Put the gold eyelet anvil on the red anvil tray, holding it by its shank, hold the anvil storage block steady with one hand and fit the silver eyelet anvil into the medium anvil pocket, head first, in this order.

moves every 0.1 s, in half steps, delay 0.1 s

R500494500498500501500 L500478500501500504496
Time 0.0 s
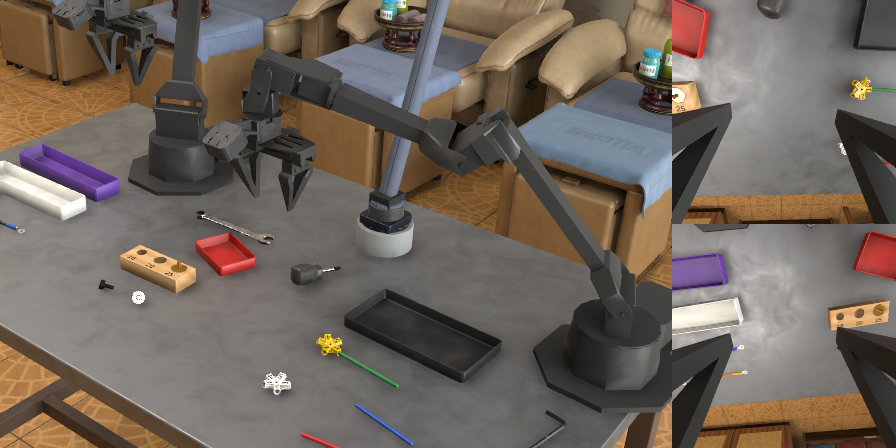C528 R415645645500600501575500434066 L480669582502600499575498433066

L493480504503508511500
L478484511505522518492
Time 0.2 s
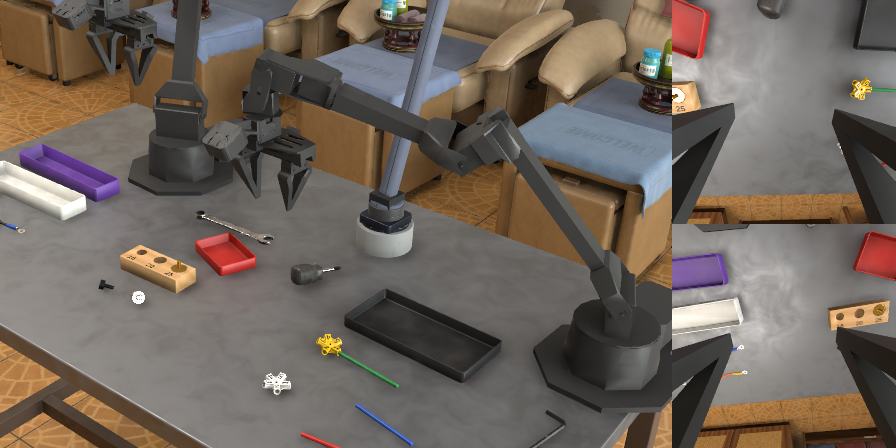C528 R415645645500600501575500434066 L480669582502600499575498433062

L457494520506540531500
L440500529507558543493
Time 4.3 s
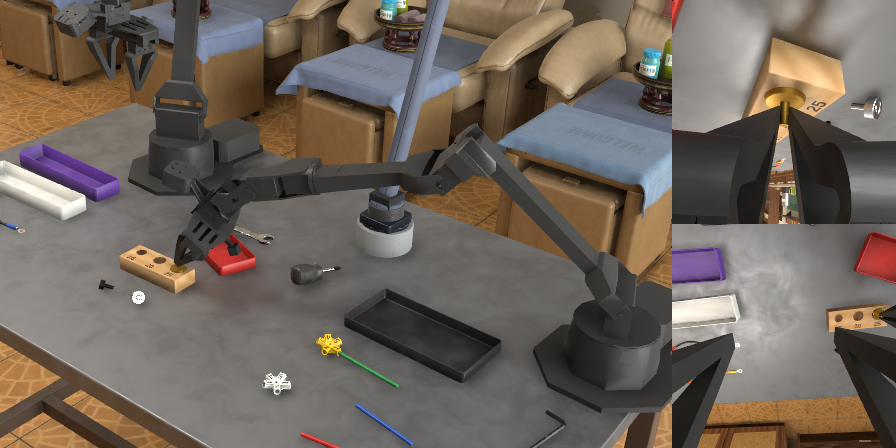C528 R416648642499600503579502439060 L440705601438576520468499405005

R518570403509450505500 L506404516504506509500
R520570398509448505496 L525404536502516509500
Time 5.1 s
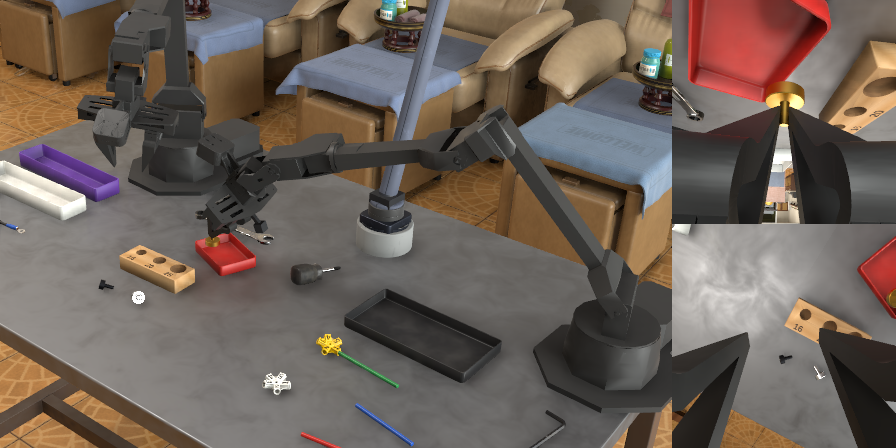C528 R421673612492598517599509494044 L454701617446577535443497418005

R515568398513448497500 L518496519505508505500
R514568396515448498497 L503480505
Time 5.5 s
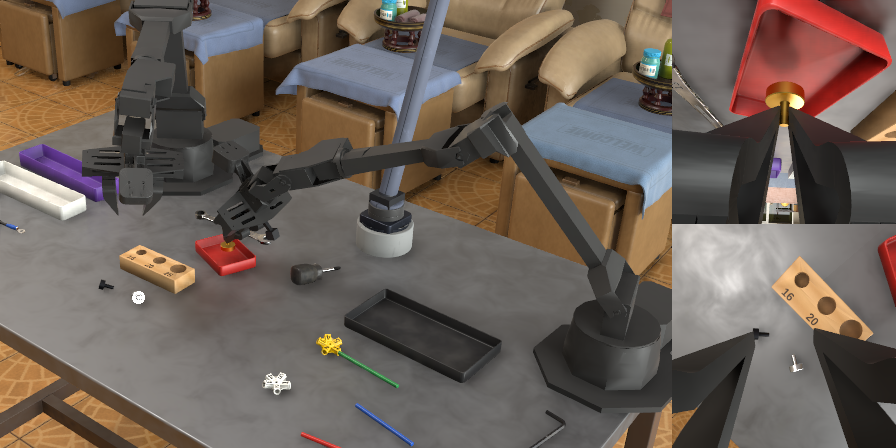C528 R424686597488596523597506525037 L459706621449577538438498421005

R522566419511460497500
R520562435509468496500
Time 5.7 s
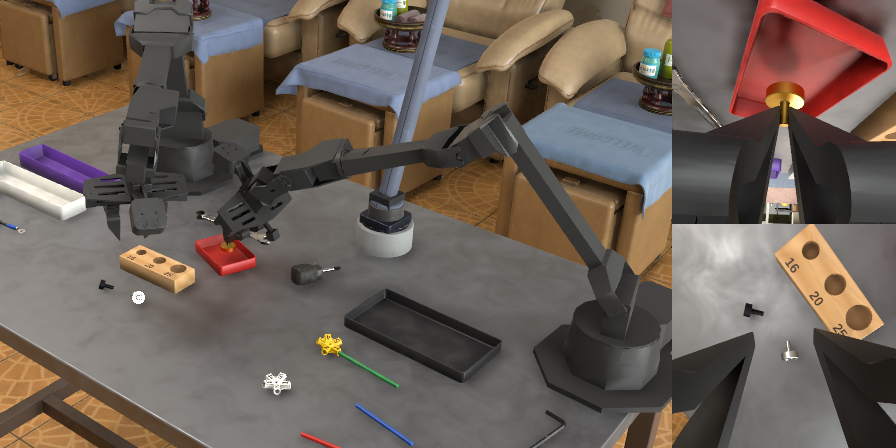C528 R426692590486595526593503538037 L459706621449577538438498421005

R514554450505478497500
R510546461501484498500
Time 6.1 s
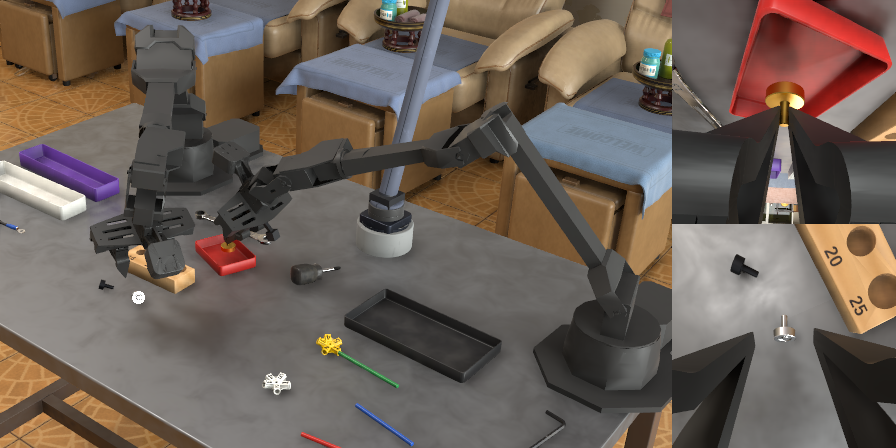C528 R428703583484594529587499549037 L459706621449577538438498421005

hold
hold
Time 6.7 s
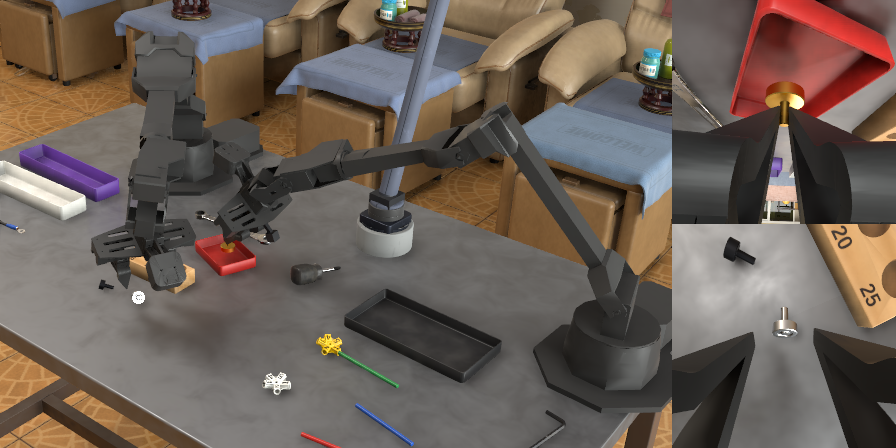C528 R428707582485594530588499548037 L459706621448576539438498422005

R495536503499508498500 L489506495
R493528502 L490504497
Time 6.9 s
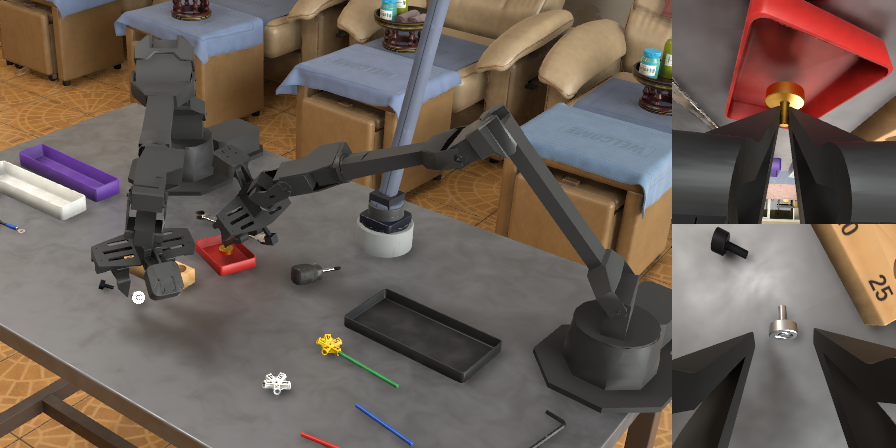C528 R428711582486594530589498546037 L458708621448576539438498422005

R496516501 L494500500
hold
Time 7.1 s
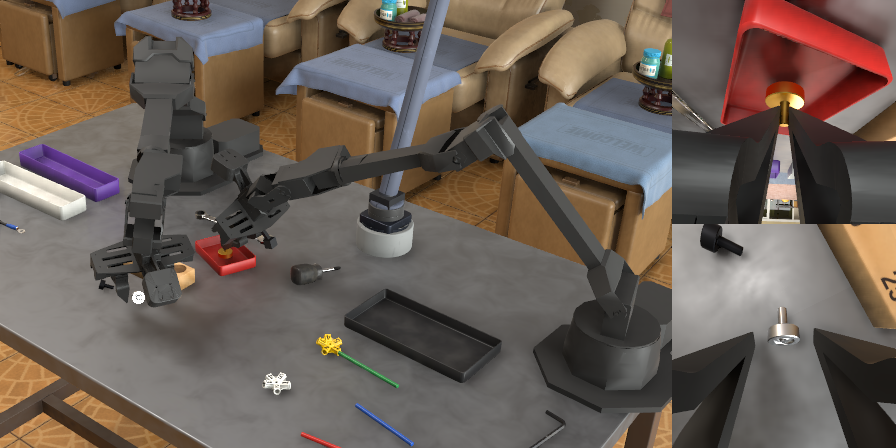C528 R428713582487594531589498545037 L458709620448576539438498422005

hold
R498494499498502501494 L496488501501500502517
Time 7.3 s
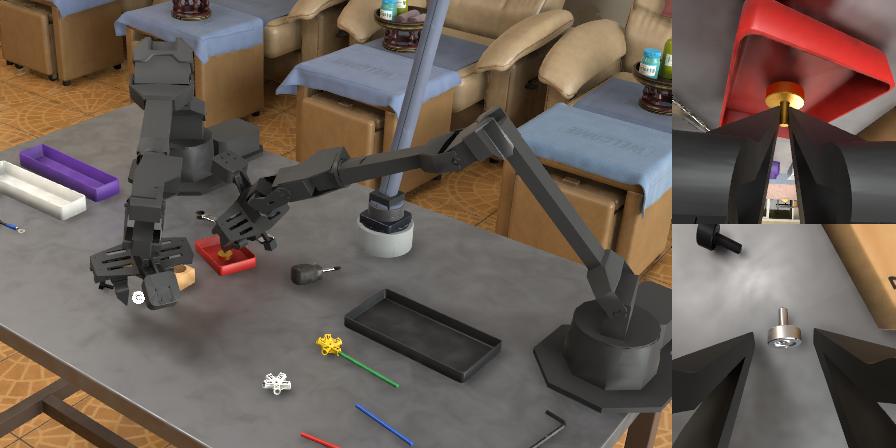C528 R428714583487594531589498545037 L458710620448576539438498421005

hold
R499492498498500501494
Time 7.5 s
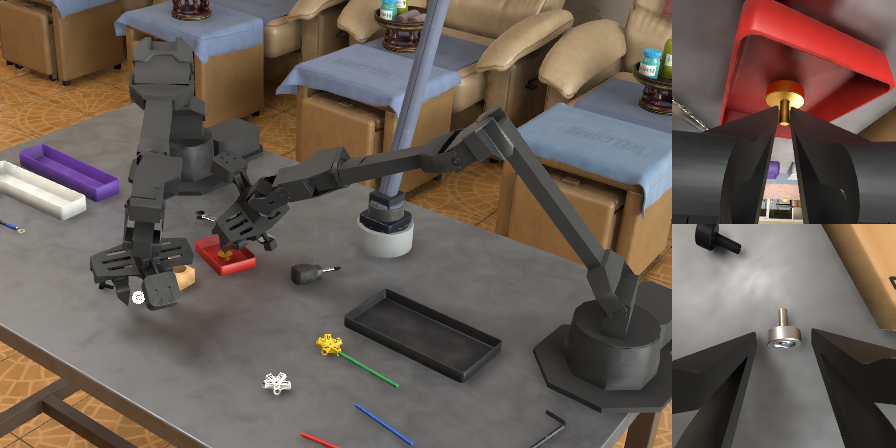C528 R428714583487594531590498545031 L458710620448576539438498421012

R499490496498500499494
R499490496496500499494
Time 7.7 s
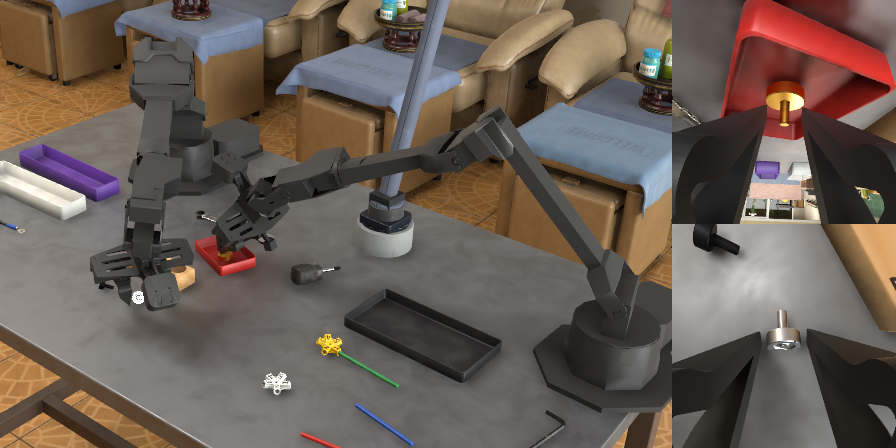C528 R428715583487594531590498544025 L458710620448576539438498421022

R499490496496500499494
R499490496496500499494
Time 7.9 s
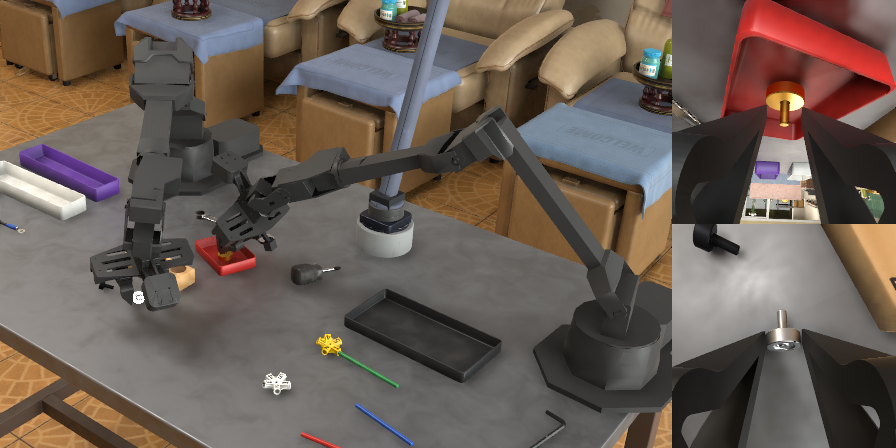C528 R428715583487594531590498544020 L458710620448576539438498421022

R497488495498500499494
hold
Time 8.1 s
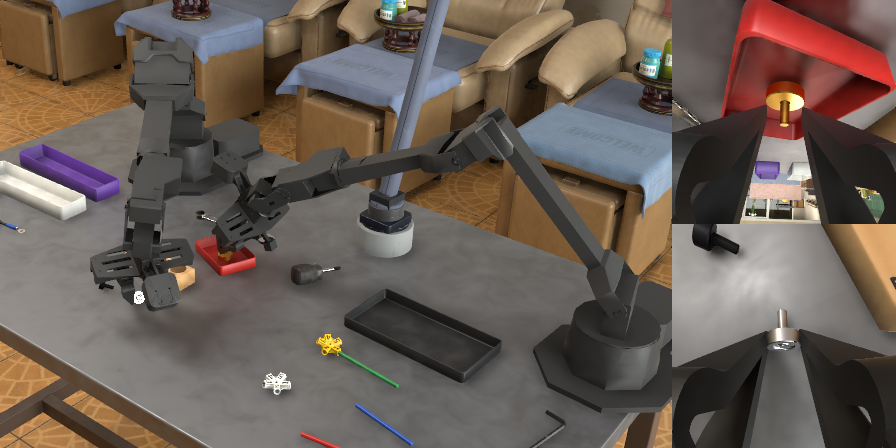C528 R428715583487594531589498545019 L458710620448576539438498421022

R497488495498500501494
hold
R497490495496500501500
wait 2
R499464489494500500500 L487446501502500507500
R500436485492500500500 L481406501501500511500
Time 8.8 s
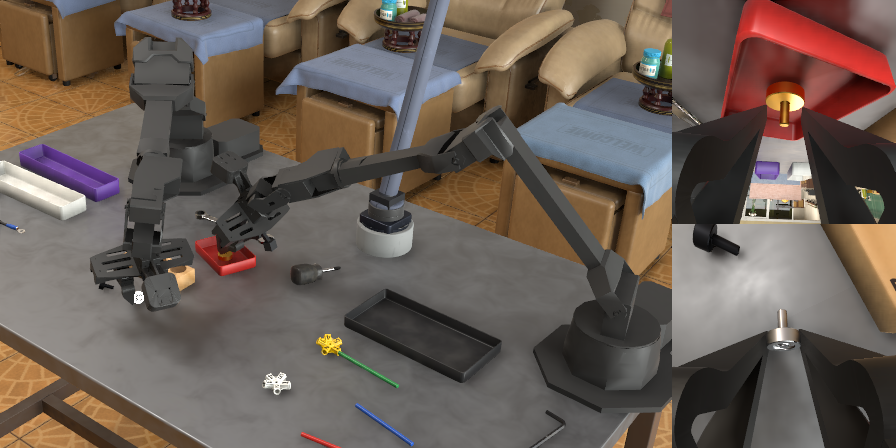C528 R428715583487594531589498545019 L458710620448576539438498421022

R502406486492506498500 L476376498495504519500
R505384491491514494500 L471354492483512531503
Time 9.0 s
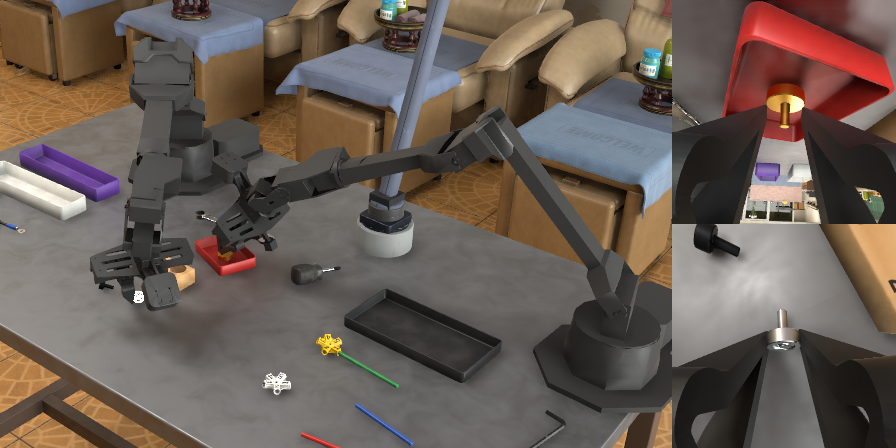C528 R428714583487594532589498545019 L458710620449577538438498422022

R504380501496532484500 L469358483465522544500
R503394513500548477500 L468380479448532554500
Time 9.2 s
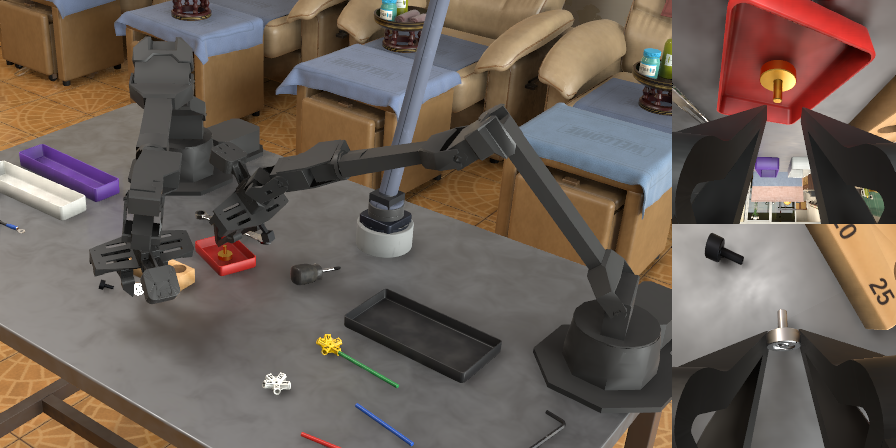C528 R428709583488594533590496543019 L456704619447576536437492423024

R497426526512562472500 L465398478436538561500
R495454534519566470500 L462408479429540562500
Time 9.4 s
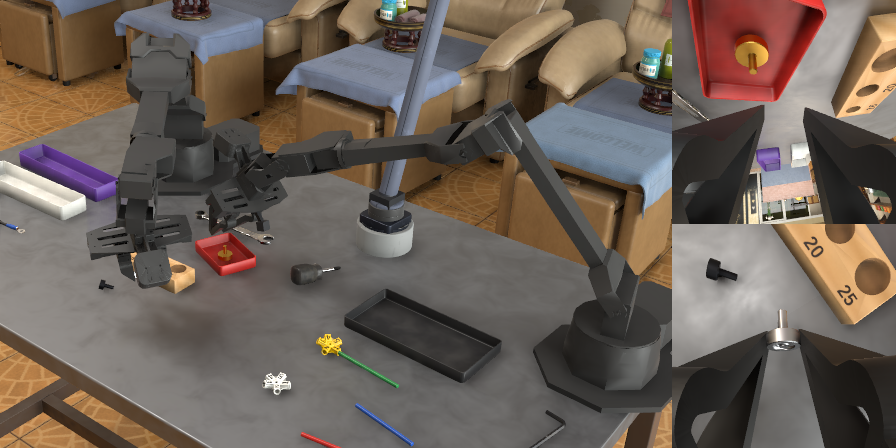C528 R429703584497593536594491532019 L454698617441575530433475430025

R495464534524566471500 L463426475427538557500
R497468532528564472500 L464440472422536551504
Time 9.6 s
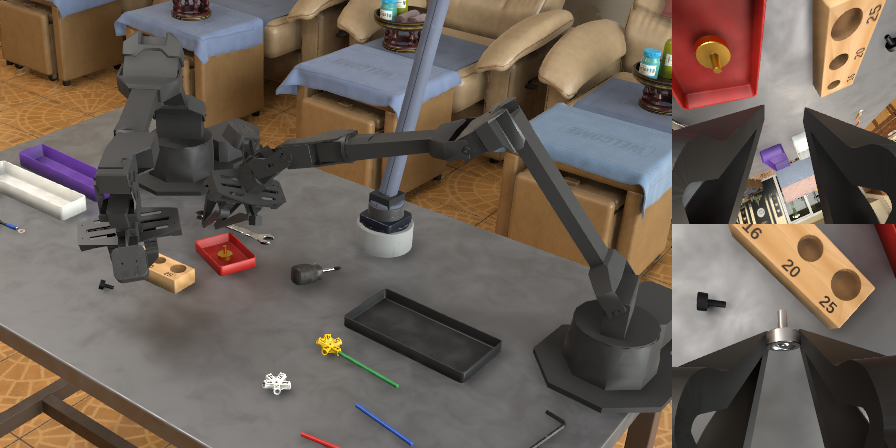C528 R429701587511591541598483513019 L452695615434571523431453445025

R501472535535560472500 L460438471420532551500
R505476536538558473500 L456436471418530548504
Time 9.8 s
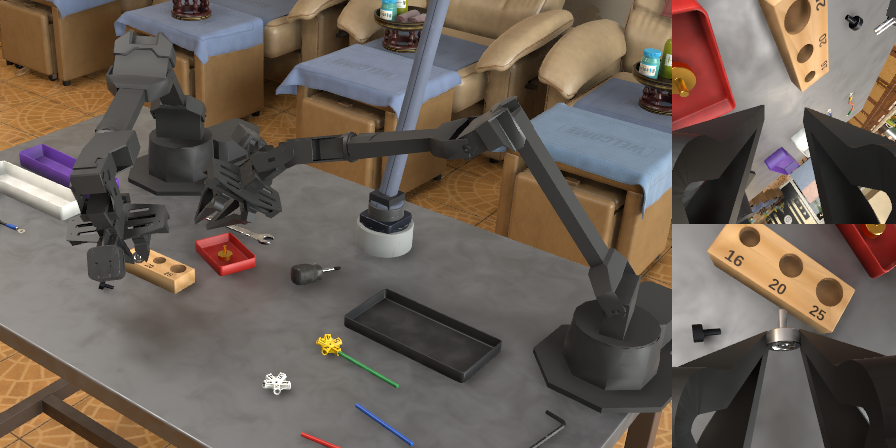C528 R428699590525586544597476492019 L449693612427566515433434465026

R504482538542554474500 L446446471420528544500
R505482536544550477500 L436462470423524539500
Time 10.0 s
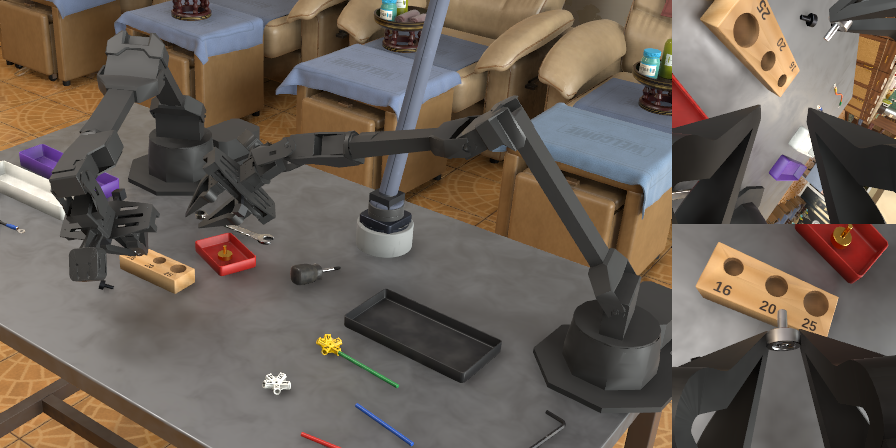C528 R428698593539579548592471473019 L446689610420560507440421486030

R502482530541542480500 L432476475445516528500
R502484523534532482500 L437484481
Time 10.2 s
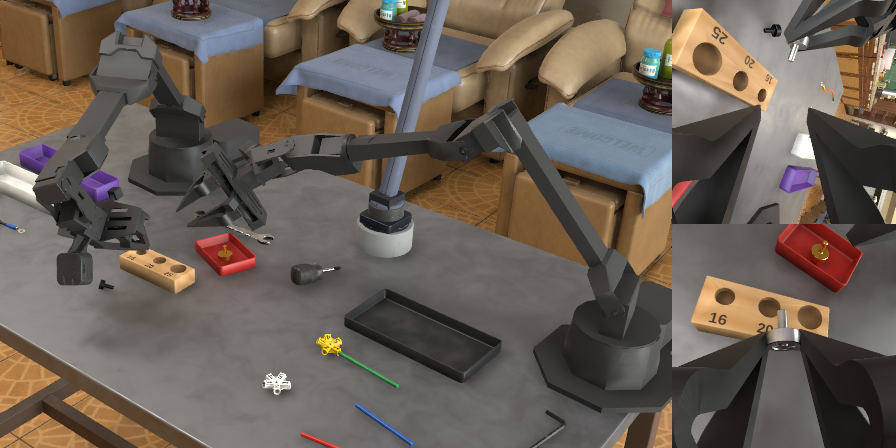C528 R428697596550570551585471456019 L442688607415552501448415509030

R500486515522518487500 L454484487
L471480492
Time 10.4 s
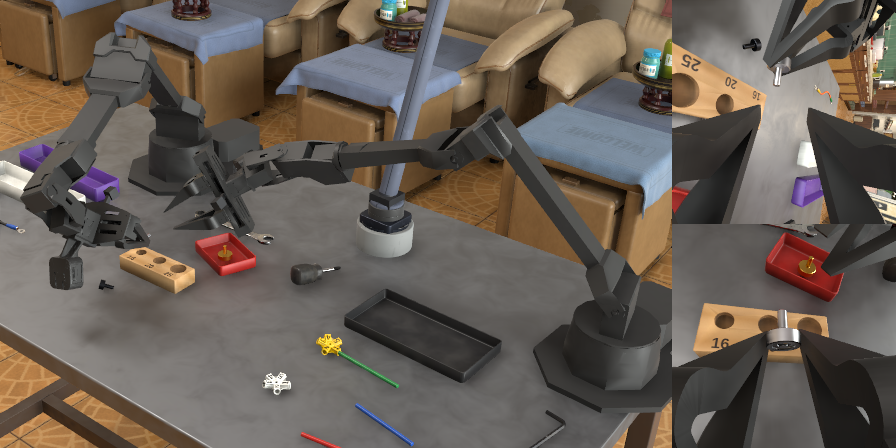C528 R428696598559562552578473444019 L437689606412548498453415522030

hold
hold
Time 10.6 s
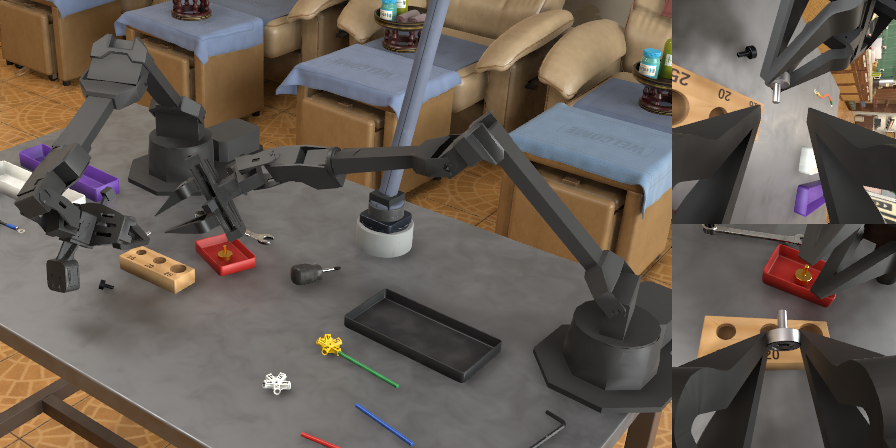C528 R428696599562558553576473440019 L435690605412548497453415524030

L487480503502500507497
L479486502502502507494
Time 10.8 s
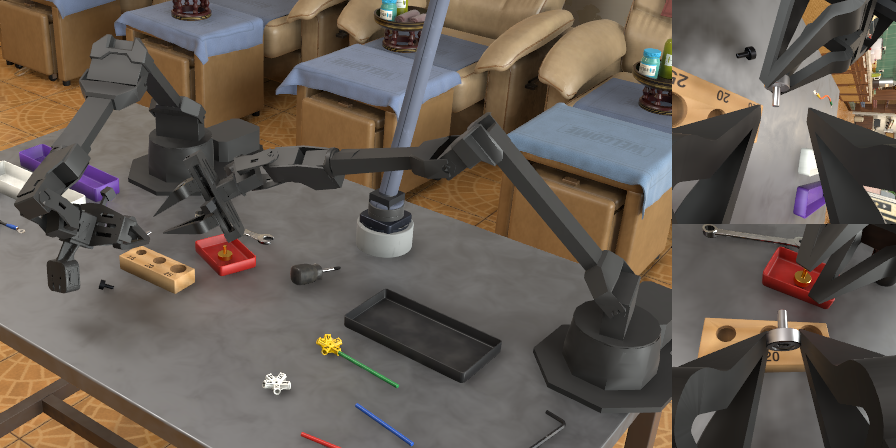C528 R428696599562558553576473440019 L434690605412548497453415523030

L472494503
L469494500504502507500
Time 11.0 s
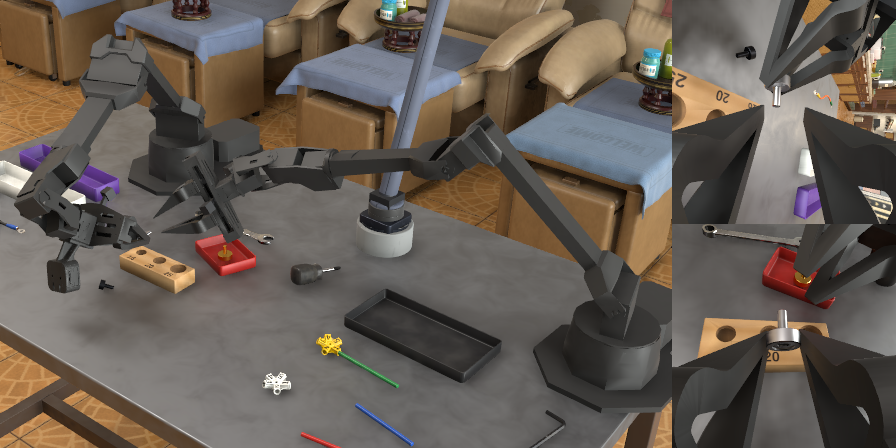C528 R428696599562558553576473440019 L434691605412547497453415523024

L468490497
L471486498505500505476
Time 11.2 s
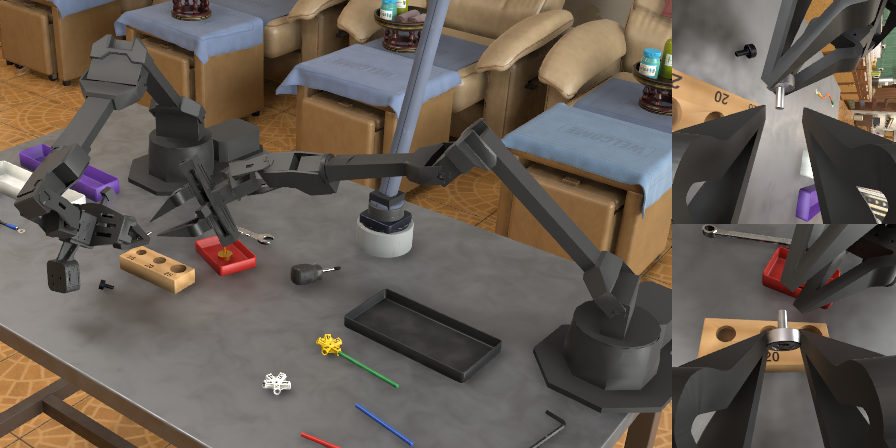C528 R428696599562558553576473440019 L432692605412547497454415524024

L477480500503500505500
hold
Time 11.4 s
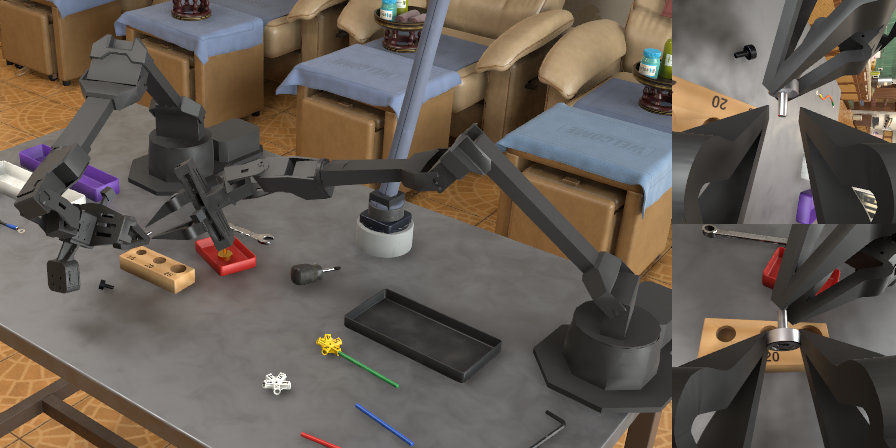C528 R428696599562558553576473440019 L430694605412547498454414524015

R502492499
R504492499498500499500
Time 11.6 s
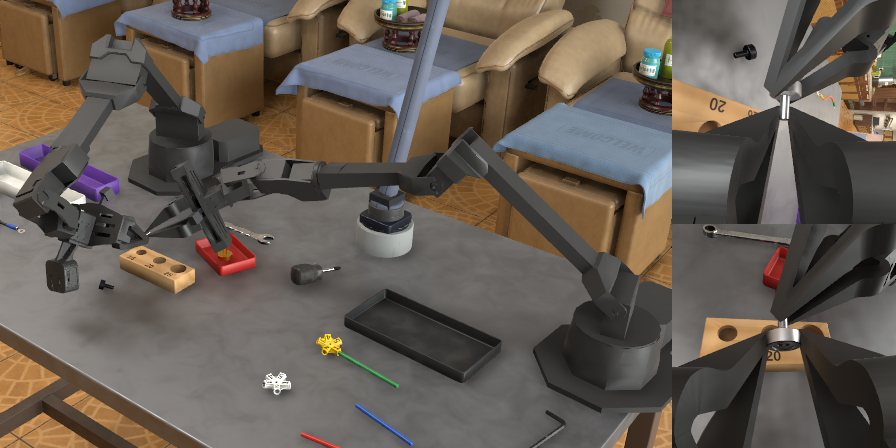C528 R428696599562557553575473440019 L429694605412547498454414523005

hold
hold
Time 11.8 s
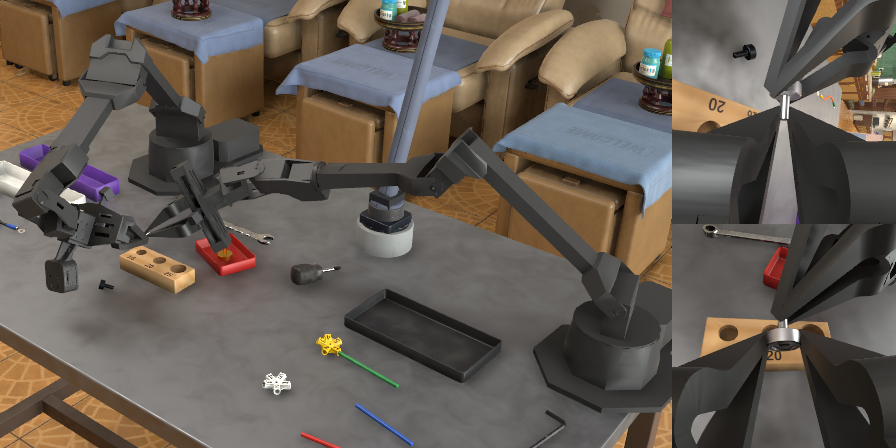C528 R428696599562557553575473440019 L429694605412547498454414523004

R507492498498500499517
hold
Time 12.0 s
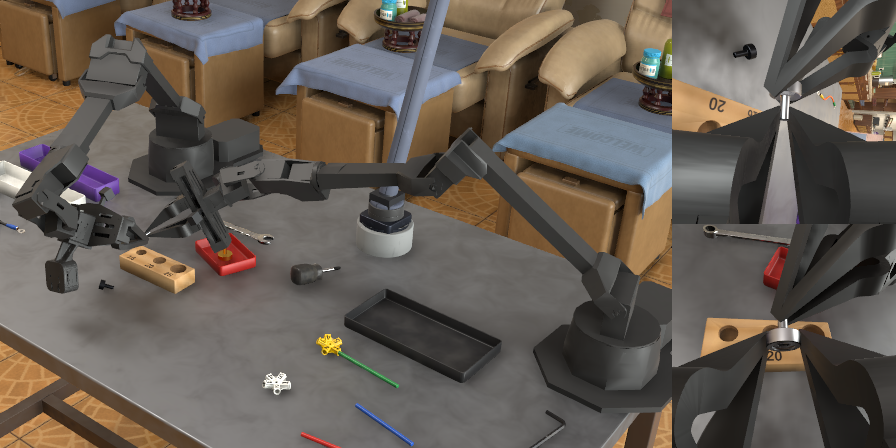C528 R428696599563557553575474440019 L429694605412547498454414523004

hold
hold
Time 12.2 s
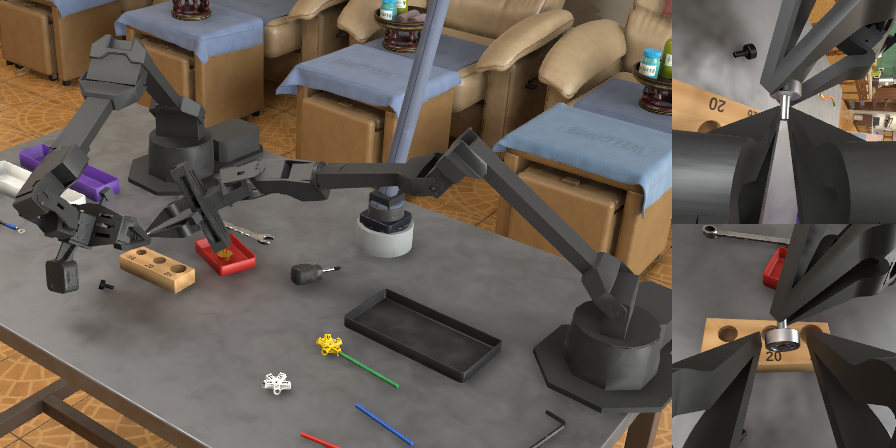C528 R428696599563557553575474440033 L429694605412547498454414523005

hold
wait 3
R488476484496502501507 L502454509511500505500
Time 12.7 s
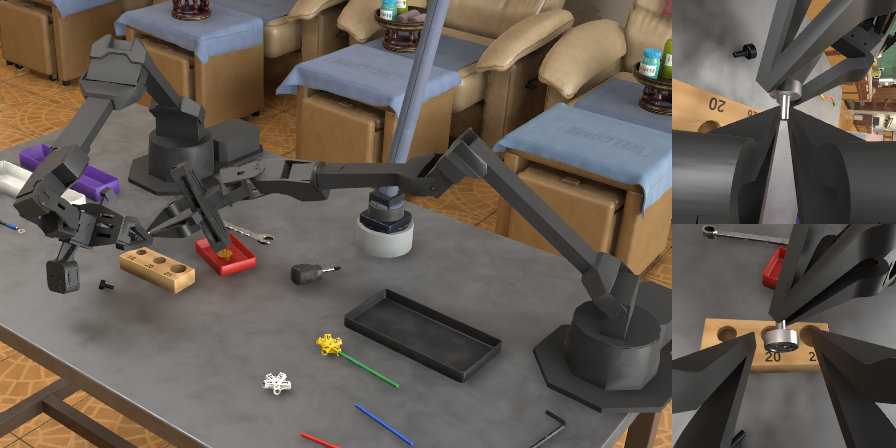C528 R428696599562557553575474440036 L429694605412547498454414523005

R476462475496506507513 L509436513524498504500
R468458479498522524500 L502410507549496501500
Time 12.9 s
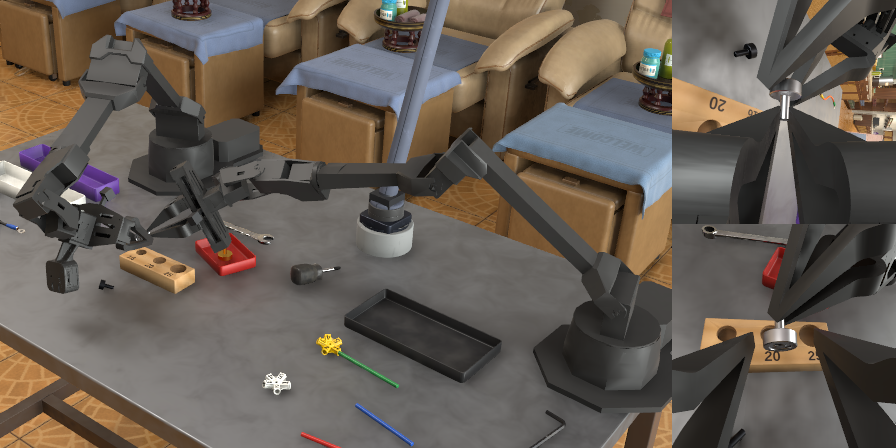C528 R428695598562558553575474440042 L429695605412548498453414522005

R468466495502542544506 L489374495573494499500
R477476510504558561500 L477352477590492496500
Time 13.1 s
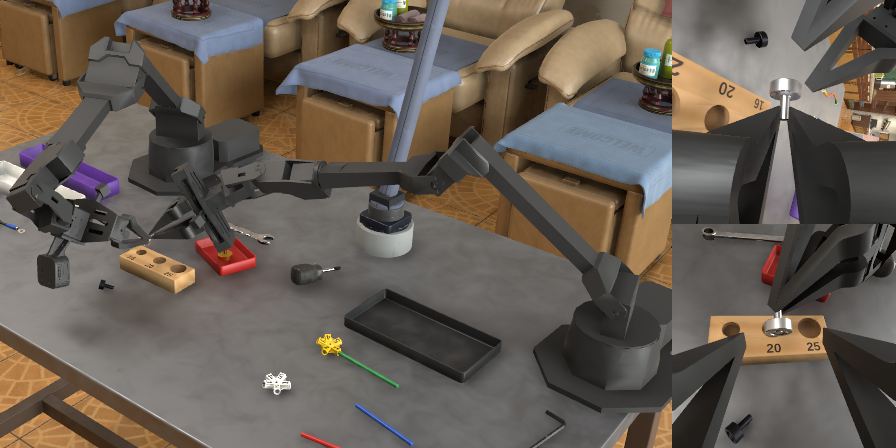C528 R425694597562560551573480435052 L430695607414550503450414511005

R488474522501566566503 L471354461600488492500
R497482526499572564500 L476364465605486487500
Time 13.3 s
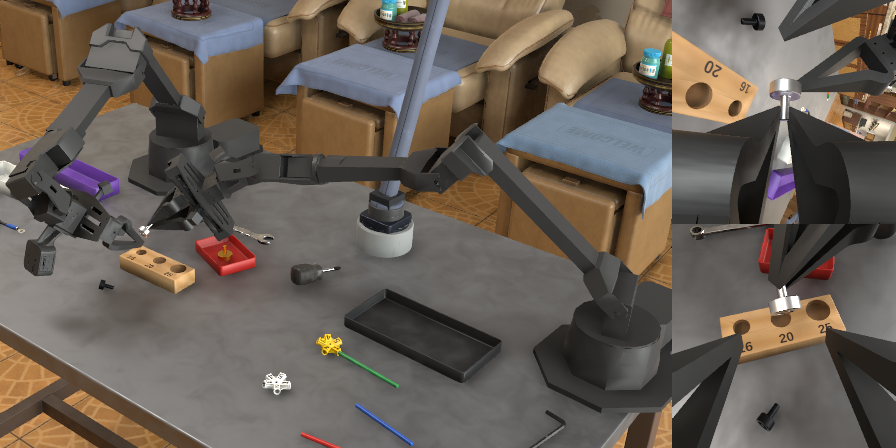C528 R424694598558569543563495422055 L429690605416553513446416492005

R501490527496576559504 L488378482606486483500
R501492527495580555500 L506402510606488477500
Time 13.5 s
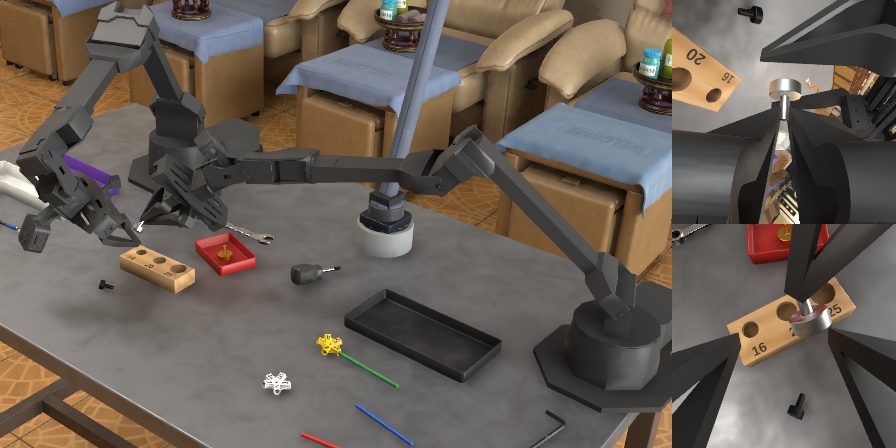C528 R423695600553578533545507411059 L427685601419553523442425468005

R500492529493582550503 L521428529601488471500
R498492529490584545500 L527468536593490469500
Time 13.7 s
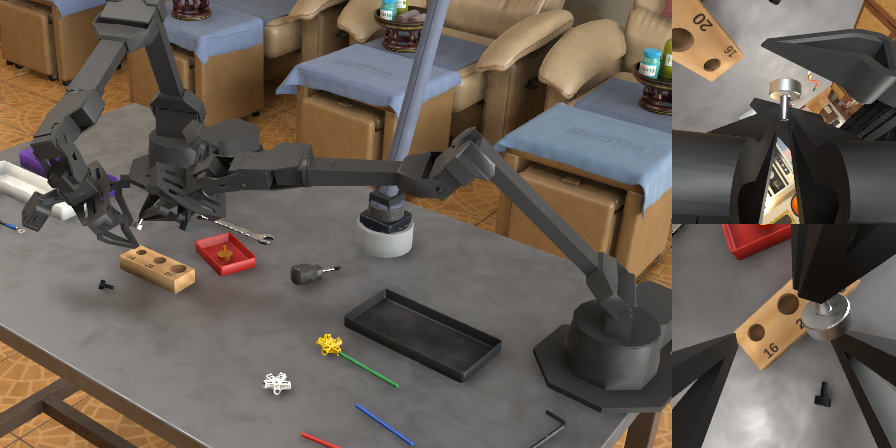C528 R423696603546586522522513403062 L428684601422552535438443447005

R497494528485586539503 L528510533584492467500
R497498526482586535500 L518532519563492476500
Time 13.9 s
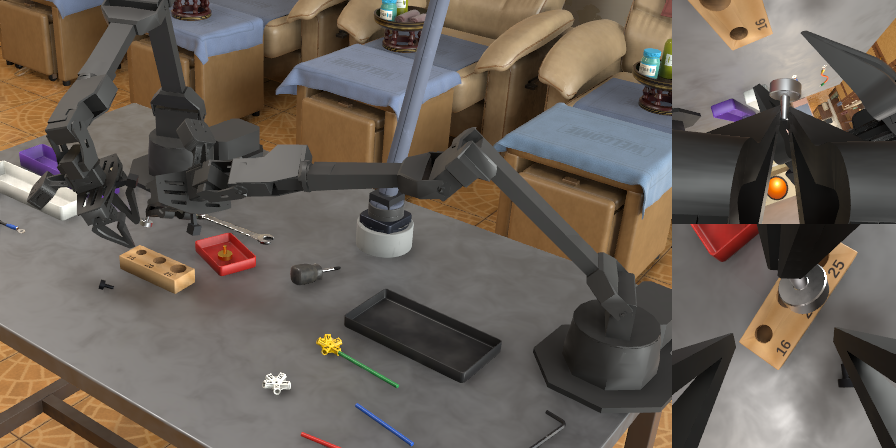C528 R423697606539591511496514401065 L430685605427550546434464434005

R498502524480584528500 L506542508542492484500
R499506520480570521500 L499554498525494490500
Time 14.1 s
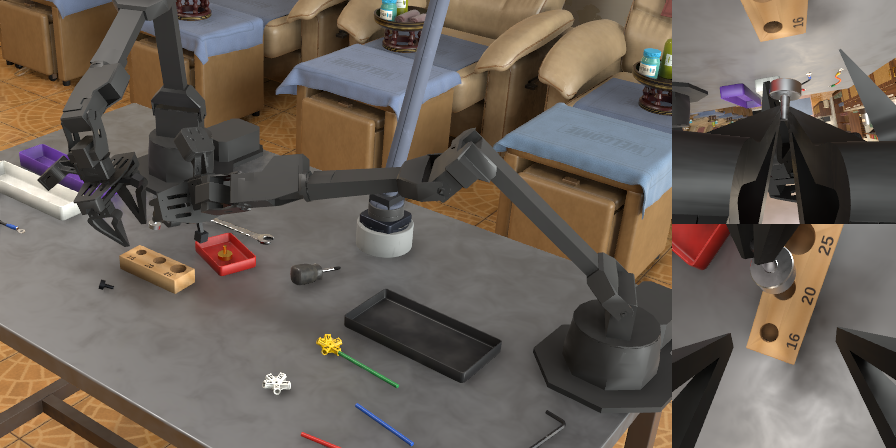C528 R423698608532595499470509405066 L432688607429547553433480428005

R500508515482554514500 L498550493
R502504507485532508500 L498528493509496498500
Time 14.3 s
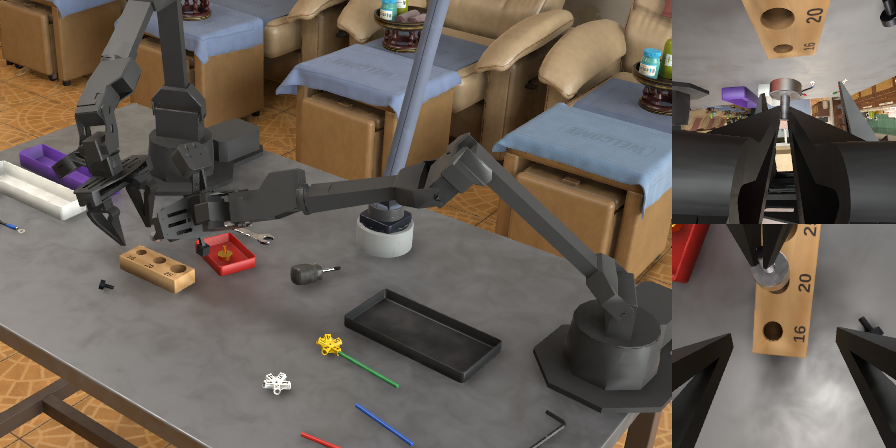C528 R423700610525596489450503413066 L432694607430546555434486427005

L497506495506496500500
hold
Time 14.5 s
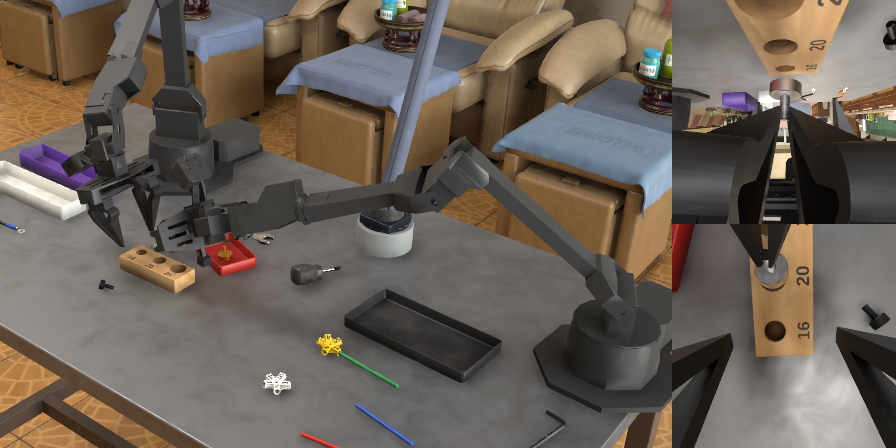C528 R423702611522596485443500418066 L432698606430546555434488426005

hold
R504506499498500501500
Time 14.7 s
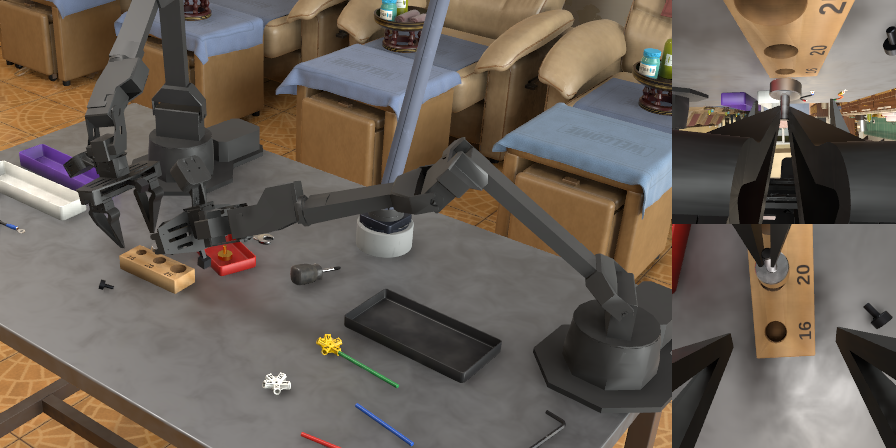C528 R423702611522596484442500419066 L432698606430545555434489425005

R508528502499500502500 L497486497
R510546503
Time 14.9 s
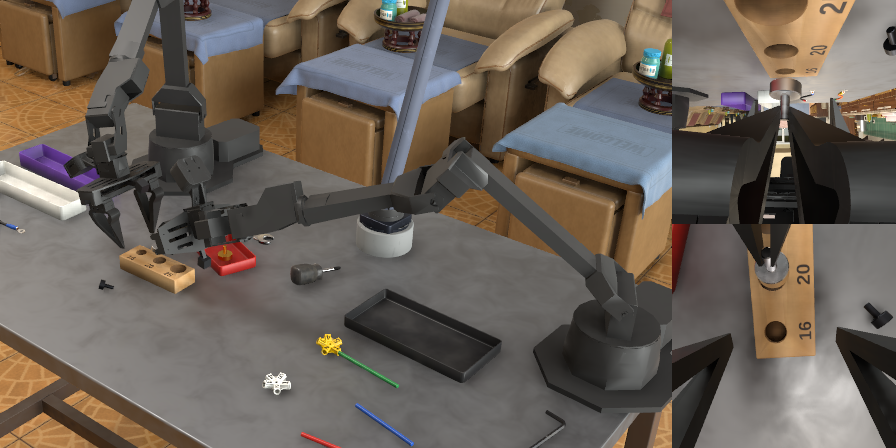C528 R423703611522596484442499419066 L432698606430545555434489425005

R511554499
R509546496
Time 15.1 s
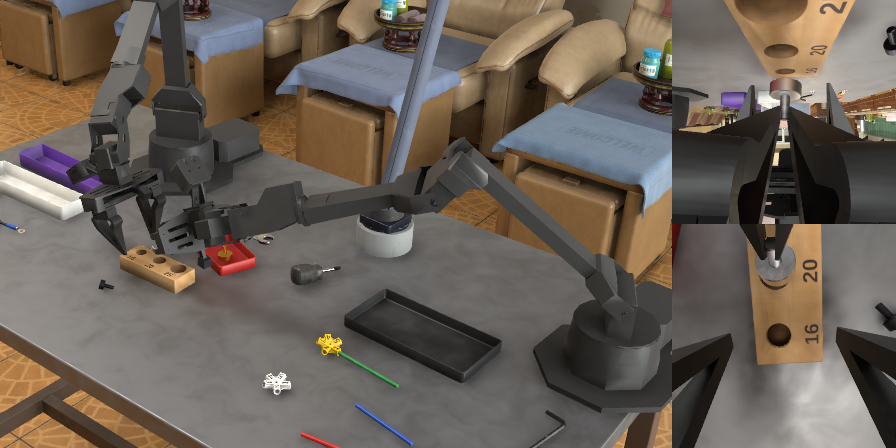C528 R424707612521597485442500419066 L432698606430545555434489425005

R505536495
R503522497
